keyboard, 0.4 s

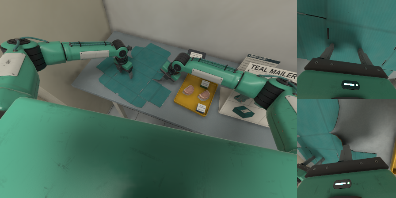R 95 650 479, -31 92 23, 75 38 -54, 0. L -153 672 532, 0 100 0, 81 0 -59, 80. Base. Camera 687, 0 89 45, 100 0 0

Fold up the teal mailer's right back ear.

R> a35 r13 w25
